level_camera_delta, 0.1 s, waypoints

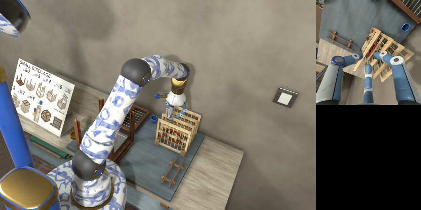R 154 857 950, -1 100 0, 46 0 89, 30, tips 0 -23 147, 20 11 147, -20 12 146. Base. Camera 1107, 6 64 76, 100 -9 0

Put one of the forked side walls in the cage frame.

R515523489500500500499t500500499i500500500m500501500 B500501500
